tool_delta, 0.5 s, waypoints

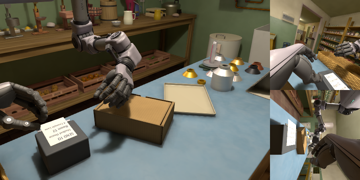R -222 284 389, 83 56 -1, 20 -28 94, 10, tips 15 34 124, 22 59 125, 5 59 125, -12 60 121, -31 61 109. L -101 308 549, -64 52 -57, -49 29 82, 50, tips 15 -14 124, 23 -79 126, 5 -80 125, -14 -80 121, -35 -81 110. Base. Camera 471, 0 46 89, 100 0 0

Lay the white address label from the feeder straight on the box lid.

R499500499499499499500t500500500i500500501m500500500r500500500l500500500 L500500500500500500501t500500500i500500500m500500500r500500500l500500500 B521439561
